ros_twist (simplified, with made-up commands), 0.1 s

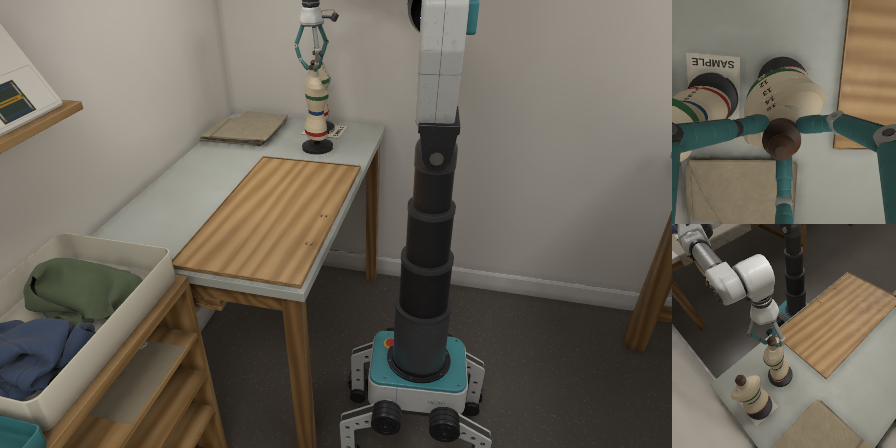R 427 -653 1113, 0 0 -100, 57 82 0, 29, tips 0 -21 198, 15 10 198, -20 12 199. Base. Camera 44 1159 1652, 15 -83 -55, -99 -16 -3

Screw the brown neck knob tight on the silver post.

twist: {linear: {x: 0.000, y: 0.000, z: 0.000}, angular: {x: 0.00, y: 0.00, z: 0.00}}
gripper: {position: 0.032}
thumb: {thumb_x: 0.000, thumb_y: -0.022, thumb_z: 0.001}
index: {index_x: 0.009, index_y: 0.004, index_z: 0.001}
middle: {middle_x: -0.017, middle_y: 0.009, middle_z: 0.002}
cmd_vel: {linear: {x: 0.000, y: 0.000}, angular: {z: 0.00}}
